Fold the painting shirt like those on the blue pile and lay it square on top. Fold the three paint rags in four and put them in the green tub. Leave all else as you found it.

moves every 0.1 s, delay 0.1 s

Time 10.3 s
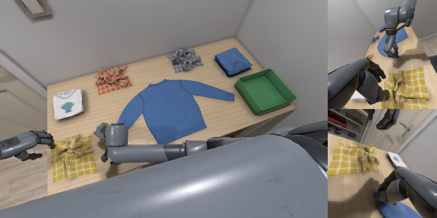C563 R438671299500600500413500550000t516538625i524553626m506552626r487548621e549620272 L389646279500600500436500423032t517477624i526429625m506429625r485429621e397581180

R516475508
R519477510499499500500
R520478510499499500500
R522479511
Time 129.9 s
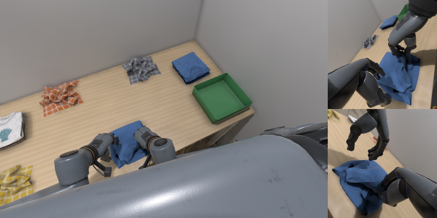C563 R480668292495600507433492574000t518547620i525561624m506559624r487556621e588611275 L447661282499600491487491401050t517487623i527420625m506420625r484420621e380575209

R501508497501499502500 L497499499498493500500e499499503
R502508497500499502500 L497500498498493501500
R502508498500499502500 L497500499498494501500
R501507499 L497500499498496500500
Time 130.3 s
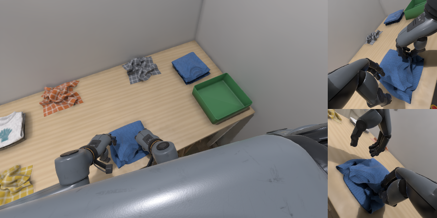C563 R480672291493599508432489573000t518547620i525561624m506559624r487556621e589611274 L446660281500599488497488401050t517487623i527420625m506420625r484420621e380575210

R500505499501500501500 L498500500498497500500
L499500500
hold
hold
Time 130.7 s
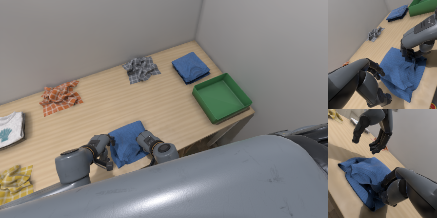C563 R480674291491599509432487573000t518547620i525561624m506559624r487556621e589611273 L445660281501599486501486401050t517487623i527420625m506420625r484420621e380575210

R501500500
R502500499t501506497i500494498m500498499r500505501
R502500498t500485503i501507500m500511501r499515501
R502500497t499469504i502517501m500516501r498520500e502498503
R502500498500499500500t499466504i502520501r499515500e502498503
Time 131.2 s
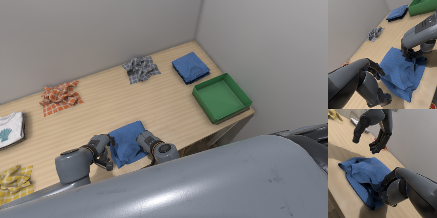C563 R481674290491599509432487573005t518542621i525563624m506564624r486565622e590610273 L445660281500599486500486401050t517487623i527420625m506420625r484420621e380575210

R502500499t499477501i501513500m500513500r499509499e503498501
R502500498t500491500r499506500
R502499498i500501500
R502499498
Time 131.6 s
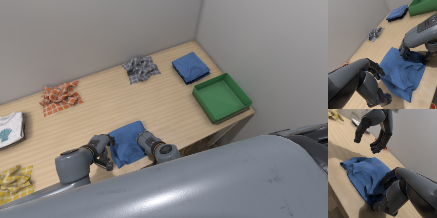C563 R481674289491599509432487572049t517514624i527580624m506579625r485578621e591610273 L445660281500599486500486401050t517487623i527420625m506420625r484420621e380575210

R502500498
R502500498
R502500498
R502500498
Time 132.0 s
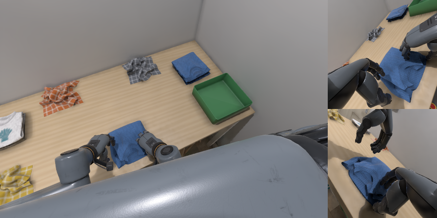C563 R482673288491599509432487572050t517514624i527580625m506580625r484580621e592610273 L445660281500599486500486401050t517487623i527420625m506420625r484420621e380575210

R502500498
R502500498
R502500498
hold
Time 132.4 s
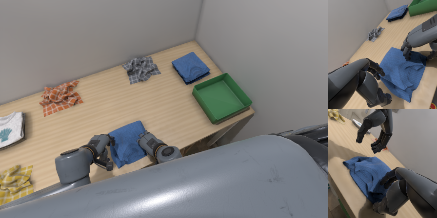C563 R483673288491599509432487572050t517514624i527580625m506580625r484580621e592609272 L445660281500599486500486401050t517487623i527420625m506420625r484420621e380575210

hold
hold
R501492500
R501484501
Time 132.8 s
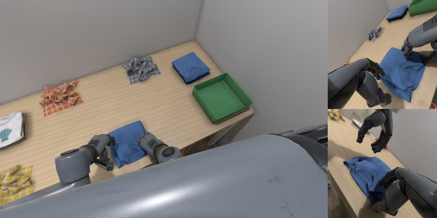C563 R483673287491599509432487572050t517514624i527580625m506580625r484580621e592609272 L445660281500599486500486401050t517487623i527420625m506420625r484420621e380575210

R501482503499498498500
R500483506497496497500
R500485508496495495500
R500487510495494494500e496492524
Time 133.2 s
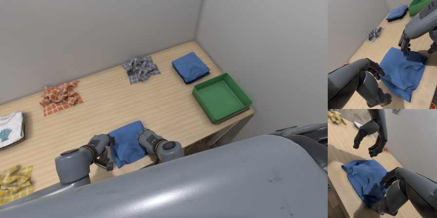C563 R484665289495600505428493569050t517514624i527580625m506580625r484580621e594607277 L445660281500599486500486401050t517487623i527420625m506420625r484420621e380575210

R499489511494493493500
R499491513494493493500
R499493516495494493500
R499494517495494493500
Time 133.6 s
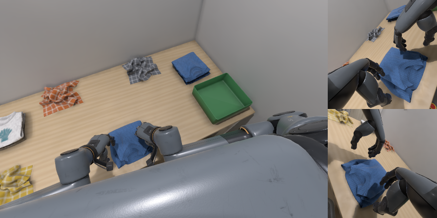C563 R484661293504600498421504562050t517514624i527580625m506580625r484580621e592604285 L445660281500599486500486401050t517487623i527420625m506420625r484420621e380575210

R498496515495494495500
R499498512496496496500
R500499507498498498500
hold
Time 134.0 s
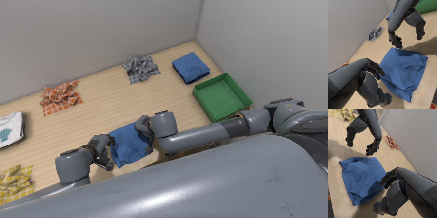C563 R484660299511599492418514555050t517514624i527580625m506580625r484580621e589600293 L445660281500599486500486401050t517487623i527420625m506420625r484420621e380575210

R500499500
hold
R500500499t500498500i500502500m500502500r500502500 L500500499t500503500i500497500m500497500r500497500
R499503494501501500500t500492500i501507500m500508500r499508500 L503502496t500508500i501492500m500491500r499492500
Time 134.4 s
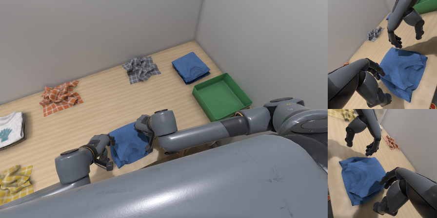C563 R484660299511599492417514555050t517514624i527580625m506580625r484580621e589600294 L445660281500599486500486401050t517487623i527420625m506420625r484420621e380575210

R499505487501503500500t500488500i501512500m500512500r499512500 L508504493501501500500t500512500i501488500m500488500r499488500
R500508483500504500500 L511507490
R501510482500505500500 L511509489501501501500
R501512485501505501500 L510512490501502500500
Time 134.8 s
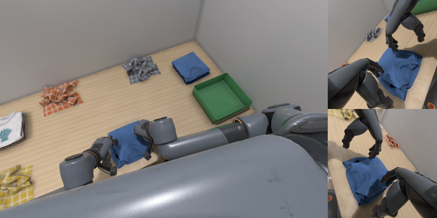C563 R483663293511599492421513559073t517502624i528592625m506592625r483592621e588604289 L449663277500599487499487401074t517498623i528408625m506408625r483408621e382579208

R501514490501505501500t500499500 L507513493501502500500
R500516494e498505494 L505515496
R500516496 L503517498
R501515498 L501517499
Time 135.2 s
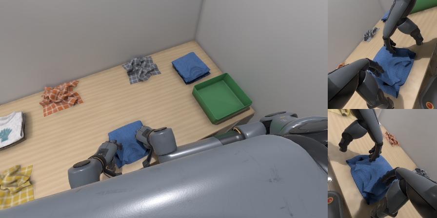C563 R483669290509599492423512563074t517501624i528592625m506592625r483592621e588606286 L451669275499599488498488401075t517499623i528408625m506408625r483407621e384582207

R501513499 L501514499
L501508499
R500502500
hold
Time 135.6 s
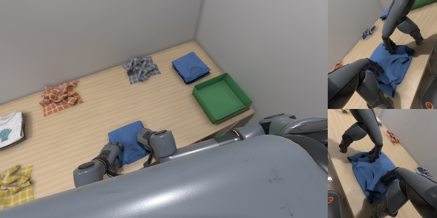C563 R484673289509599492423512563075t517501624i528592625m506592625r483592621e587607284 L452674275499599488498488401075t517499623i528407625m506408625r483407621e386585207

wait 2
R501501500
Rm500501500 L500501500
Li500501500
R500502500 L500501500
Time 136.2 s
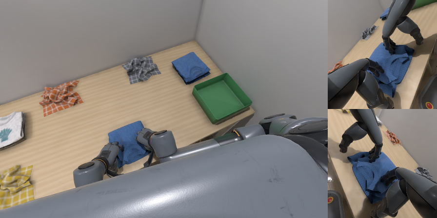C563 R484673289509599492423512563075t517501624i528593625m506593625r483592621e587607284 L451674275499599488498488401075t517499623i528407625m506408625r483407621e386585206

Ri500499500 L500501500
Li500500501
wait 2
Li500501500
hold
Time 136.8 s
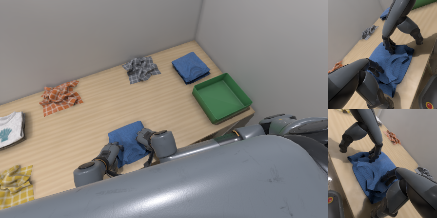C563 R484673289509599492423512563075t517501624i528592625m506593624r483592621e587607284 L451674275499599488498488401075t517499623i528408625m506408625r483407621e386586206

R501500499 L500501499
R502501497 L501501498
R502501495i500499501 L502500495
R504501493 L504500492
R505501490m500499501 L505501490i500501499
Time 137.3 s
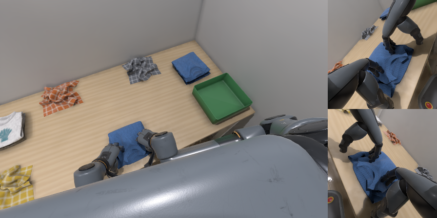C563 R485673288509599493423512563075t517501624i528593625m506593624r483592621e588607283 L452674273499599488498488401075t517499623i528408625m506408625r483407621e386585205

R506500488m500499500 L506500490
R506500488 L506500489
R507501488i500499500m500499500 L506500489
R506500488 L506500489
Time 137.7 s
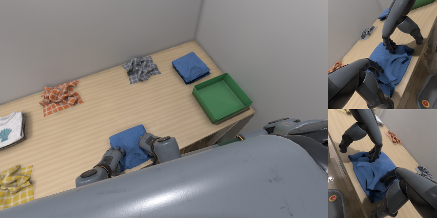C563 R487673283509599493424512563075t517501624i528592625m506593625r483592621e591607280 L455674268499599488498488401075t517499623i528408624m506408625r483407621e387586202

R506500488i500499499m500499500 L507500488
R506500488 L507500488i500500501
R507500488 L506500488
R507500488 L506500489
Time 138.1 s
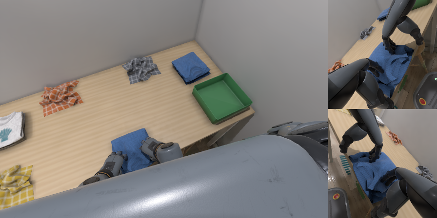C563 R490673278509599493424512563074t517501624i528592624m506592625r483592621e593607277 L458674263499599488498488401075t517499623i528407625m506408625r483407621e388586199

R506501488 L506500489
R505501488 L506500488
R506501489 L506500489
R506501489 L506500490
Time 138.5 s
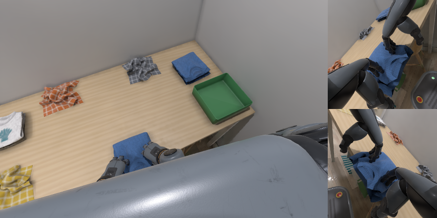C563 R492673274509599493424512564074t517501624i528592624m506592625r483592621e595607275 L460674259499599488498488401075t517499623i528408625m506408625r483407621e389586197

R505501492i500499501 L504500492
R503500494m500501500 L503500494
hold
Ri500499500
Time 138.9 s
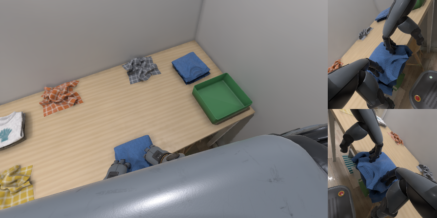C563 R494673270509599493424512564075t517501624i528592625m506593624r483592621e596606272 L461674256499599488498488401075t517499623i528408625m506408625r483407621e390586195

R500501500
hold
hold
hold
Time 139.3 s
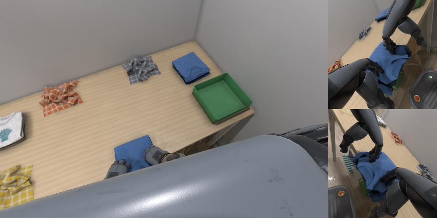C563 R494673270509599493424512564075t517501624i528592625m506593624r483592621e596607272 L461674256499599488498488401075t517499623i528408625m506408625r483407621e390586195

Li500500499
hold
hold
hold
hold
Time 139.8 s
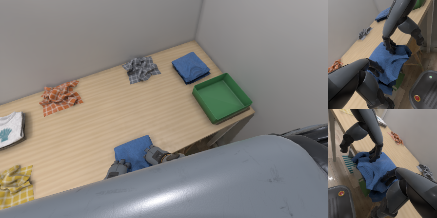C563 R494673270509599493424512564075t517501624i528592625m506593624r483592621e596607272 L461674256499599488498488401075t517499623i528408624m506408625r483407621e390586195

Li500500501
hold
Li500501501
Rm500500501
hold
